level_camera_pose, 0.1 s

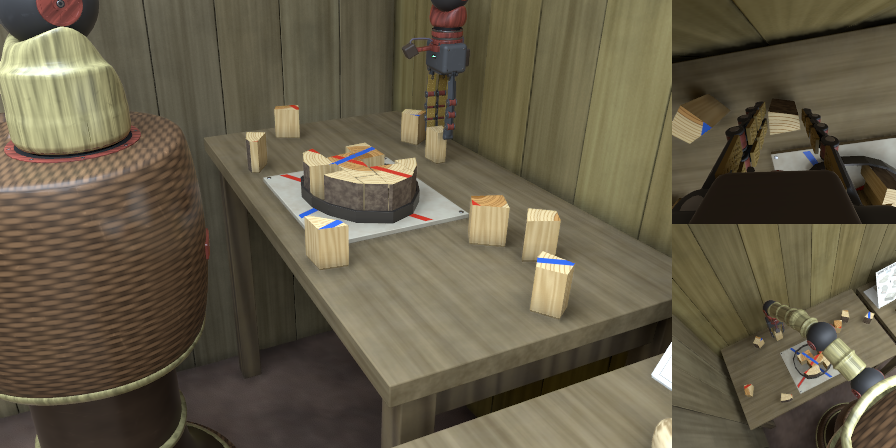R 223 418 1314, 0 100 -1, 28 -1 -96, 52. Base. Camera 497, -1 44 90, 100 1 0
R556604579500600499528499404052 B500500500

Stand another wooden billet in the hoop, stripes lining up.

R556604579500600499528499404038
